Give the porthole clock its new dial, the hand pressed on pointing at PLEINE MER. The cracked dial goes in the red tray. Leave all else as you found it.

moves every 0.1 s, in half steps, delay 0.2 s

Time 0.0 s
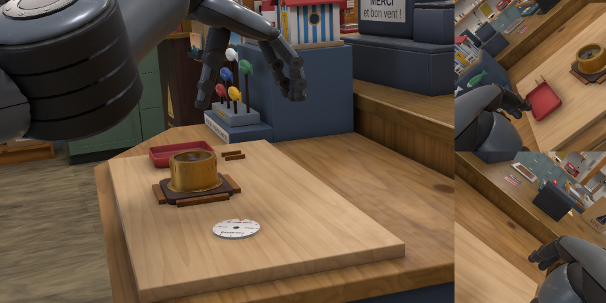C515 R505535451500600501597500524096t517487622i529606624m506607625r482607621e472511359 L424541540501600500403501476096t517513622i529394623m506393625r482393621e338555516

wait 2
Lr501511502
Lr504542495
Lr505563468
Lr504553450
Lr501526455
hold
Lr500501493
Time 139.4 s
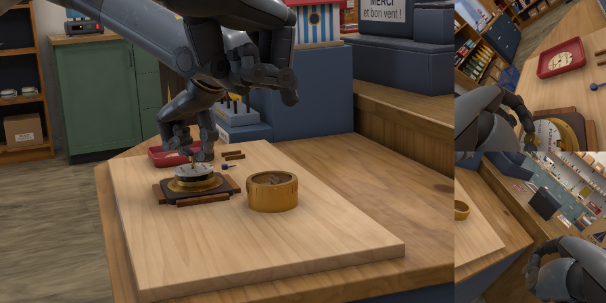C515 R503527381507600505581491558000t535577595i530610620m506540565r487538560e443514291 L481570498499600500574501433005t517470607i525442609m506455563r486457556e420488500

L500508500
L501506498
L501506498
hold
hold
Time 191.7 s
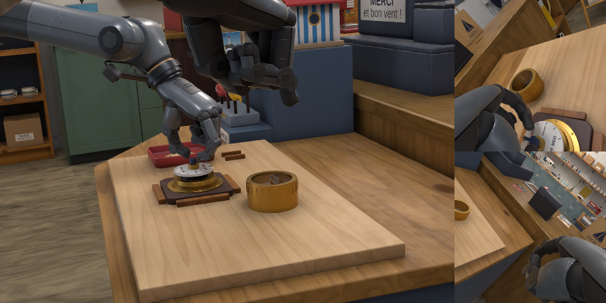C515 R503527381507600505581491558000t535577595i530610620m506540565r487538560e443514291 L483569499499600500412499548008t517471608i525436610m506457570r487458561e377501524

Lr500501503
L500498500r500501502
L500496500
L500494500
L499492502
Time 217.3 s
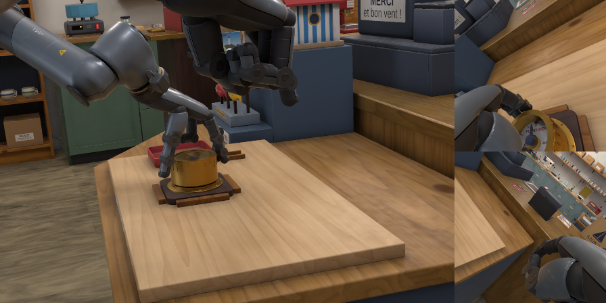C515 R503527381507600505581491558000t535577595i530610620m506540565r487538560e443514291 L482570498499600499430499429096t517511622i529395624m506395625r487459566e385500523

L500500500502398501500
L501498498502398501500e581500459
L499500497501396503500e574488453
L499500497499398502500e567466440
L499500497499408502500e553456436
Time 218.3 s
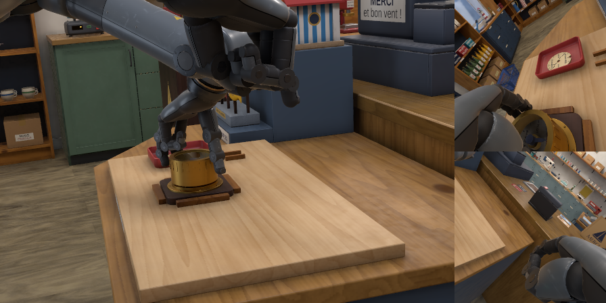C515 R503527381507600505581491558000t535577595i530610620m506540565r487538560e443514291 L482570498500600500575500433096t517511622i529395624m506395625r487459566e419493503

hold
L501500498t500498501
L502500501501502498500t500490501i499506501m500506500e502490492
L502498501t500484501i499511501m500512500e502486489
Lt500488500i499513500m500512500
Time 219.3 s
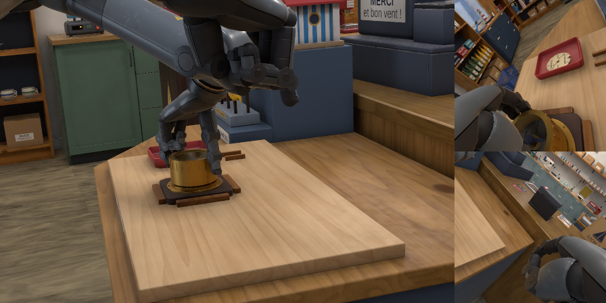C515 R503526381507600505581491558000t535577595i530610620m506540565r487538560e443514291 L482570499500600500574500433081t517505624i528407625m506407625r487459566e420491502

L500500500500600500500t500488501i500507501m500508500r500500497
L499500502500602500500r500500497
L499502502500602500500
L502502501500602500500i500506500r500500497
L502500501497602501500t501489501i500505500
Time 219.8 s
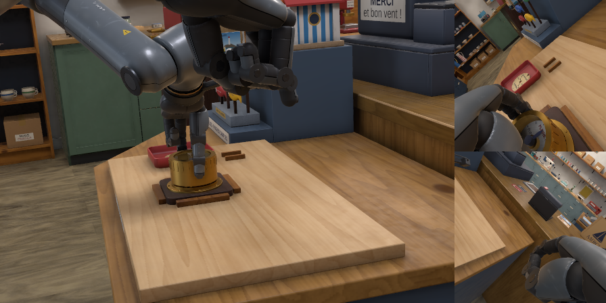C515 R503526381507600505581491558000t535577595i530610620m506540565r487538560e443514291 L482570498500600501502501400074t517498625i528408626m506408625r487459562e405488511

L501502503497602501500r500499497
L501502503498602499500
L501502503498600499500
L502502504499598502500t501488500r500499498
L502502504499594502500
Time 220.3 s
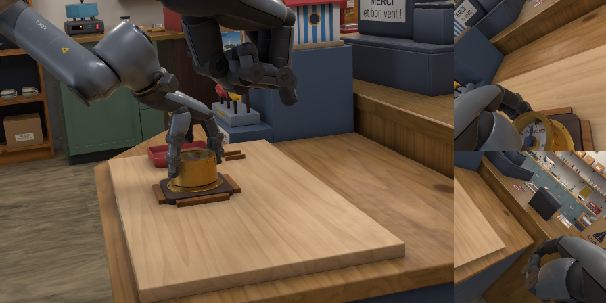C515 R503526381507600505581491558000t535577595i530610620m506540565r487538560e443514291 L482570498500600500425500434073t517499625i528409625m506408625r487459558e385494521

L502502504497584501500
L502502504497574501500
L502502504499570502500
L503502502499568502500
L503502502498568503500e532502500
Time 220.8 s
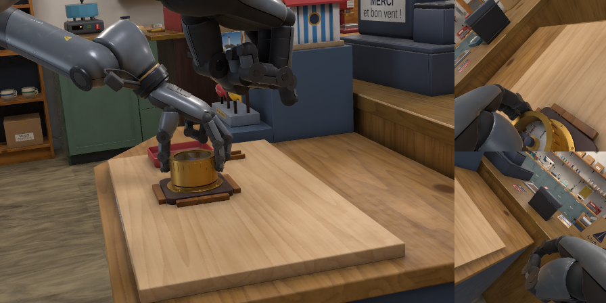C515 R503526381507600505581491558000t535577595i530610620m506540565r487538560e443514291 L482570498500600501402500519073t518499624i528409625m506409625r486458556e374498523

L503502502498568503500e539514504
L504502500498580503500t498487501i500504500
L504502500498594503500t497487501i500504500
L504504498496602502500t497486500i500507500m500507499
L505504496496604502500i500507500
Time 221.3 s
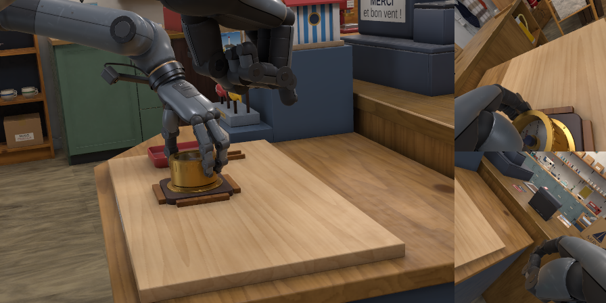C515 R503526381508600505581491558000t535577595i530610620m506540565r487538560e443514291 L482570499501600502430499572073t519498625i528409625m506409625r486458556e381500523

L505504496498604503500
L505504496498604503500
L505504496498604503500e592524461
L505506496501600503500
L504504493501568503500
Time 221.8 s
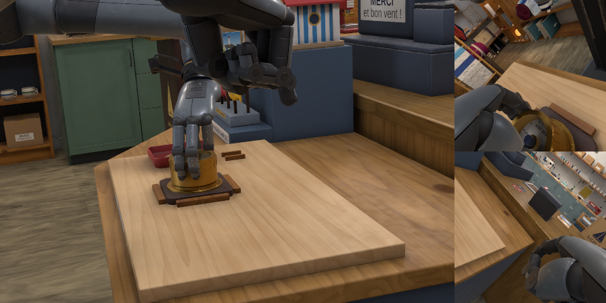C515 R503526381508600505581491558000t535577595i530610620m506540565r487538560e443514291 L482570499501600500520499598073t518498624i528409625m506409624r486458556e404506519

L503504495498528503500
L503504495499506502500
hold
Lt498489501i500506501m500506500
Lt499495500i500503500m500503500
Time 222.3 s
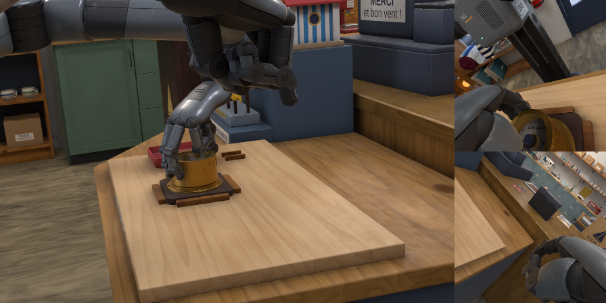C515 R503526381507600505581491558000t535577595i530610620m506540565r487538560e443514291 L482571499501600500565499576072t517498624i528408625m506409624r486458556e415509513

Lt500501500i500499500m500499500
Lt500501500i500499500
Lt500502500i500498500m500498500
L499500497t500502500i500498500m500497500
Lt500504500i500495500m500495500r500500501
Lt500510499i501490500m500489501r500501505
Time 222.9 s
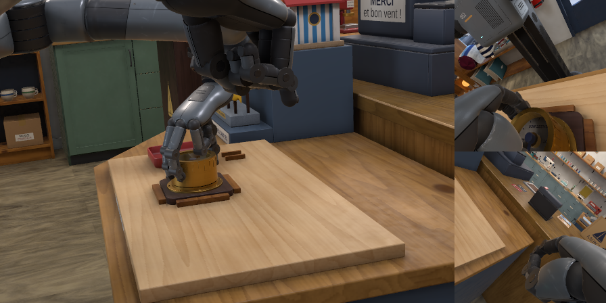C515 R503527381507600505581491558000t535577595i530610620m506540565r487538560e443514291 L483571498500600500564499576077t517500624i528406625m506407624r486458556e416509513

Lt500510498m500490500
Lr500501505
Li500499500m500497500r500501505
Lt500501500r500501505
hold
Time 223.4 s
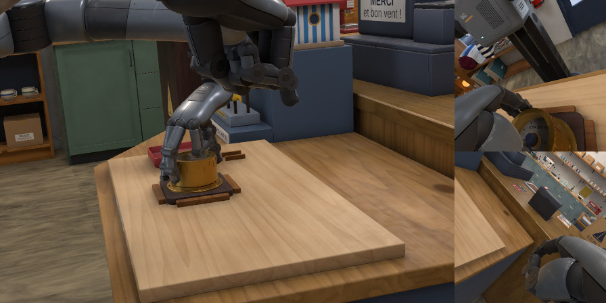C515 R503527381507600505581491558000t535577595i530610620m506540565r487538560e443514291 L483571498500600500564500577096t517510623i529396624m506396624r487459561e416509513

Lr500500502
Lr500500501
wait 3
L500500500500498500500
L500500500500466500500e480492511
L499500502500426500500
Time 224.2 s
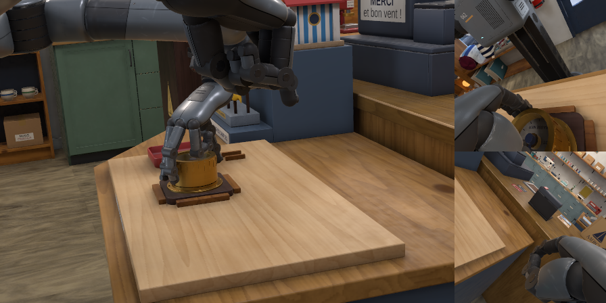C515 R503527381507600505581491558000t535577595i530610620m506540565r487538560e443514291 L482571498500600500564500577096t517511622i529396624m506395625r487460566e415509513

L498498503500404500500e430476533
L497498501500398500500
L500496500501398498500
L500496500501398498500
L499496502501398498500
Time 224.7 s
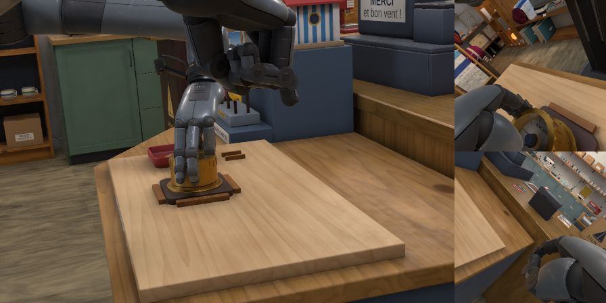C515 R503527381507600505581491558000t535577595i530610620m506540565r487538560e443514291 L482571498499600501495499600096t517511622i529396624m506395625r487460566e397504521

L499496502501398498500e416480509
L499496502499408497500
L500498500499420497500
L501500498501426498500
L501498498501428498500
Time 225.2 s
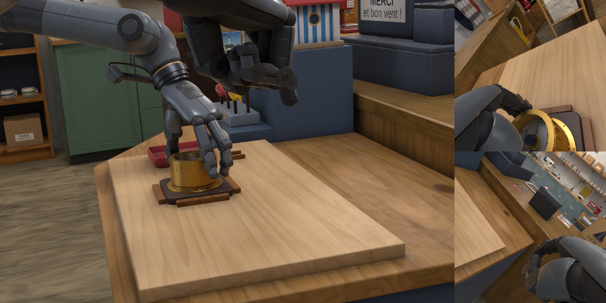C515 R503526381507600505581491558000t535577595i530610620m506540565r487538560e443514291 L482570499499600501423499563096t517511622i529396624m506395625r487460566e380501524

L501496498499426497500
L501498498499424497500
L500500500501418498500
L500500500501410498500e532494497
L503498499501404498500
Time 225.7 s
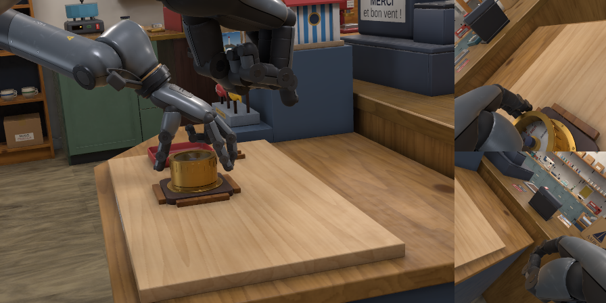C515 R503527381507600505581491558000t535577595i530610620m506540565r487538560e443514291 L482570498499600500400499499096t517511622i529396624m506395625r487460566e374502524

L503496499501402498500
L501498498503400499500
L500500500502398501500e594484473
L500500500500398500500
L501498498502398501500
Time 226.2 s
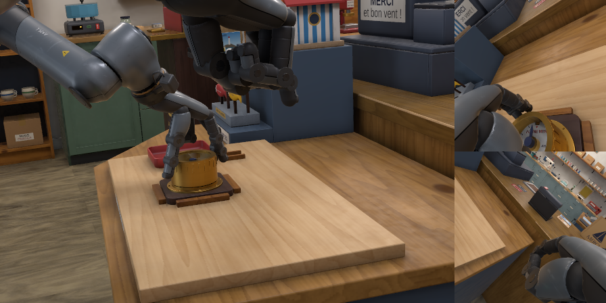C515 R503527381507600505581491558000t535577595i530610620m506540565r487538560e443514291 L483570498501600500439500421096t517511622i529396624m506395625r487460566e389500522

L499500497501398503500e586498460
L499500497499398502500
L499500497499400502500e565486452
L499500497501406503500e557466441
L501496498502442501500e534470457
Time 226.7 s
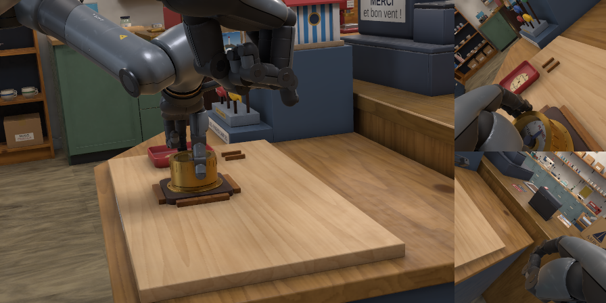C515 R503527381507600505581491558000t535577595i530610620m506540565r487538560e443514291 L483570499501600500530500405096t517511622i529396624m506395625r487460566e411499513

L501496498500480500500
hold
hold
hold
hold
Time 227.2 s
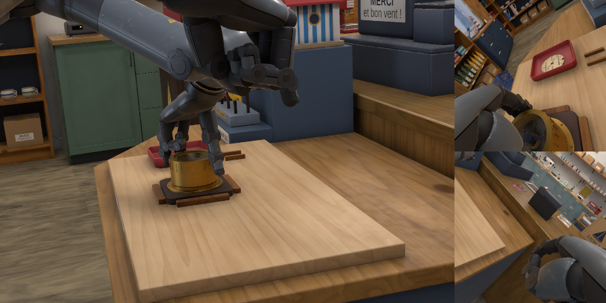C515 R503527381507600505581491558000t535577595i530610620m506540565r487538560e443514291 L483570498500600500569500427096t517511622i529396624m506395625r487460566e419494505

L497502501t500495501i499505501m500505500
L495504501499498502500t500489501i499511501m500511500e500492496
Li499512500m500512500
L500498500500500500500t500488500i499510499m500512500
Lt500497500i500499500m500501500
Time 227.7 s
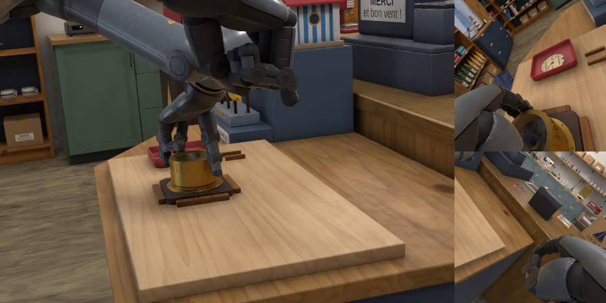C515 R503527381507600505581491558000t535577595i530610620m506540565r487538560e443514291 L482570499500600500569500428090t517506623i528402625m506399625r487460566e419493504

L500498500500508500500t500493501i500500501m500501500r500500499
L500500500500542500500t500488501i500504501m500503500r500500497e481482505
L500500500498578499500t500485501i500506501m500506500
L497500501498594499500m500507500r500500497
L499500502500598500500t501486500i500507500m500509499r500500497
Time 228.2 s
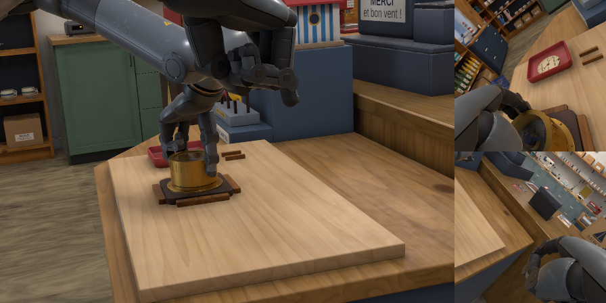C515 R503527381507600505581491558000t535577595i530610620m506540565r487538560e443514291 L482570499499600500552500414073t517497624i528408625m506407625r487460565e415490506

L499500502500598500500
L499500502498598499500r500500497
L500500500498598499500t501485500m500507500r500500497
L502500501498598499500
L501500503498596499500r500499498e412520528
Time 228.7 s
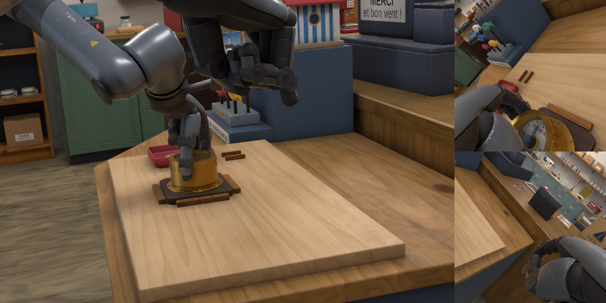C515 R503527381507600505581491558000t535577595i530610620m506540565r487538560e443514291 L482570498499600500462499407072t517497624i528409625m506408624r487460560e394493518

L501500503498596499500
L502500501498596499500
L502500501498594499500t500484500r500499499
L502500501497584501500
L502500501497574501500
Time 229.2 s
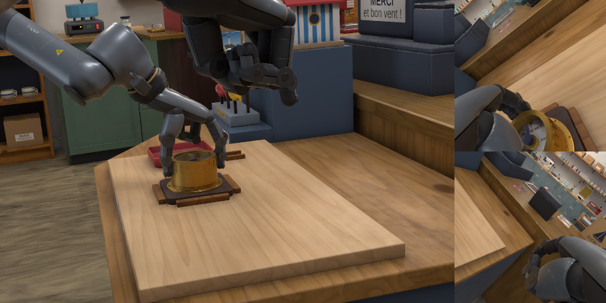C515 R503526381507600505581491558000t535577595i530610620m506540565r487538560e443514291 L482570498499600501406500465072t517497624i528409625m506408624r487459558e377497523

L503502502497570501500
L503502502499570502500
L502502501499570502500e529508503
L502502501499574502500
L503502499499584502500
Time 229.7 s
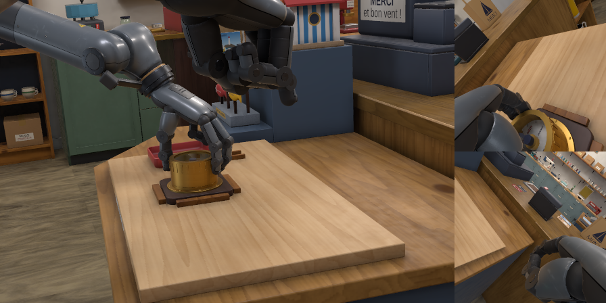C515 R503526381507600505581491558000t535577595i530610620m506540565r487538560e443514291 L482570499500600500407500536072t517498624i528409625m506408625r487458557e375498523

L502502497497592501500
L502502497496596502500
L503504495498600503500
L501504494499602502500t497484500r500499499
L501504494499600502500
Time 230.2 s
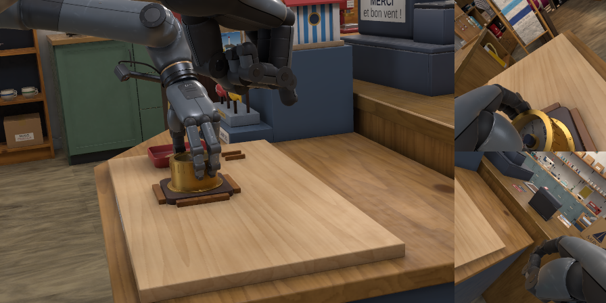C515 R503526381507600505581491558000t535577595i530610620m506540565r487538560e443514291 L482571499500600500469500595072t520497624i528409625m506409625r487458557e395503522

L500504496499600502500t494485500i500506501
L499504495498590503500e574516464
L499502495500554504500
L499500495
hold
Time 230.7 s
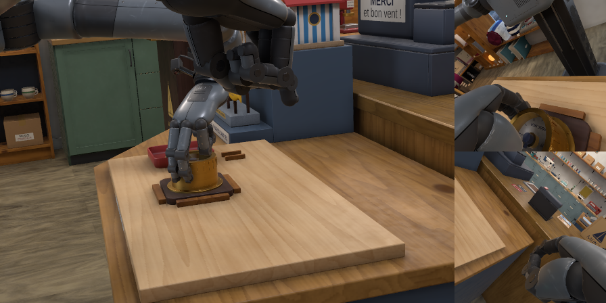C515 R503527381507600505581491558000t535577595i530610620m506540565r487538560e443514291 L482572499501600499546500589072t518497624i528408625m506409625r486457556e411508516

hold
L499500495500518500500
L499500495500530500500
L498500496501522503500
hold
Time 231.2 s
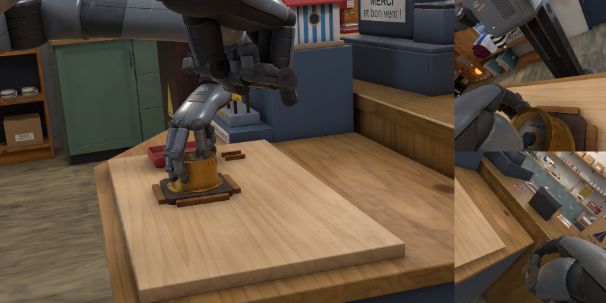C515 R503527381507600505581491558000t535577595i530610620m506540565r487538560e443514291 L483572498501600499556500583073t518498624i528408625m506409625r486457556e414508514

hold
Lt499488500i500505500m500503500
Lt500496500i500502500m500501500
Lt500501500i500499500m500499500
L497500498t500501500i500498500m500499500
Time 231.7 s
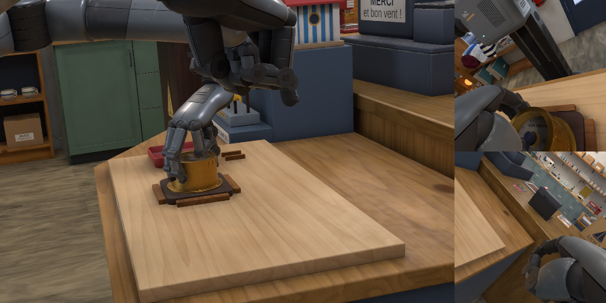C515 R503527381507600505581491558000t535577595i530610620m506540565r487538560e443514291 L483572498500600499563500578072t516498624i528408625m506410625r486457556e416509513

Lt500501500i500498500m500498500
L498500499500502500500t500501500i500497500m500497500
Lt501505500i501494500m500492500r500501502
Lt501511499i501489499m500487500r500501505
Lt501511499i501492499r500501505
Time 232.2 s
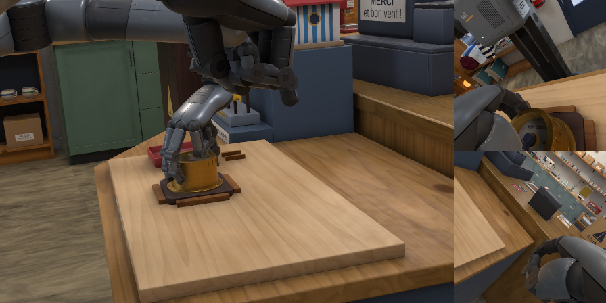C515 R503527381507600505581491558000t535577595i530610620m506540565r487538560e443514291 L482572498500600500564500577079t516501623i528405625m506407625r486457556e416509513

Lt501506499r500501505
Lr500501505
Lr500501504
Lt500499500r500501503
Lr500501502
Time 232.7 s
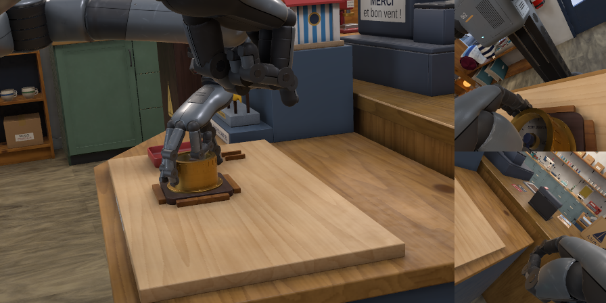C515 R503527381507600505581491558000t535577595i530610620m506540565r487538560e443514291 L482572498500600500564500577096t517512622i529396624m506395625r487459564e416509513

hold
hold
L500500500500494500500
L500500500500460500500
L500498500502424501500e449488528
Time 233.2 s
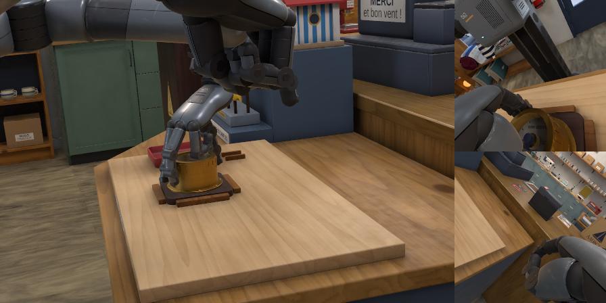C515 R503527381507600505581491558000t535577595i530610620m506540565r487538560e443514291 L482572498500600500564500577096t517511622i529396624m506395625r487460567e416509513

L499496502500408500500
L497496501500404500500e419476532
L497496501500404500500
L499496502500404500500
L501498503501404498500
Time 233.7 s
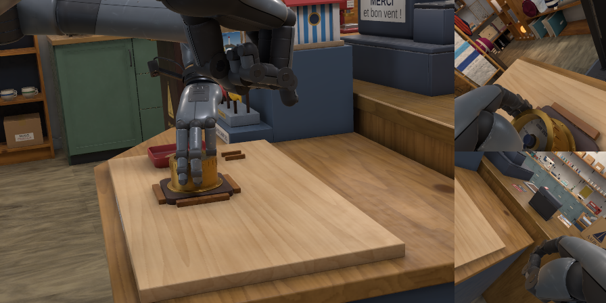C515 R503527381507600505581491558000t535577595i530610620m506540565r487538560e443514291 L482571498499600500487500599096t517511622i529396624m506395625r487460567e398504521

L499496502501406498500e421478509
L499496502501414498500
L500498500501420498500
L500500500500424500500
L501498498501426498500
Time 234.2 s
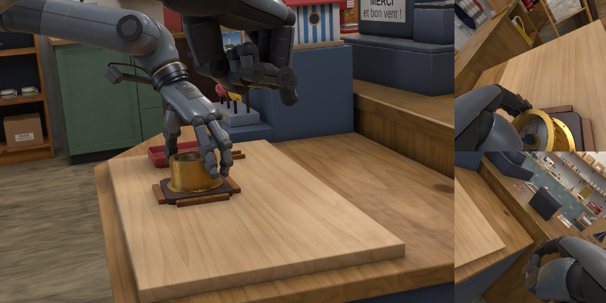C515 R503526381507600505581491558000t535577595i530610620m506540565r487538560e443514291 L482571499499600501422499562096t517511622i529396624m506395625r487460567e381500524

L501500498501426498500
L501498498501426498500
L500500500501422498500
L500500500501416498500
L500500500501410498500e541492496
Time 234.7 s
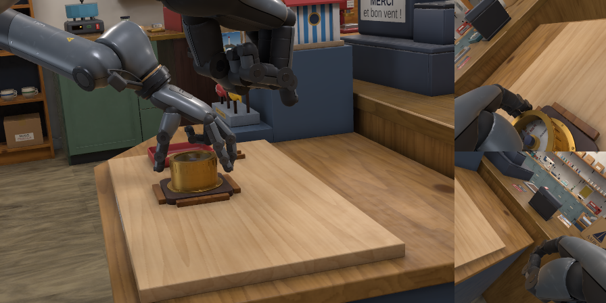C515 R503527381507600505581491558000t535577595i530610620m506540565r487538560e443514291 L482571499499600500401499489096t517511622i529396624m506395625r487460567e374501524

L502500501501428498500
L503498499501466498500
hold
hold
L499500502500500500500
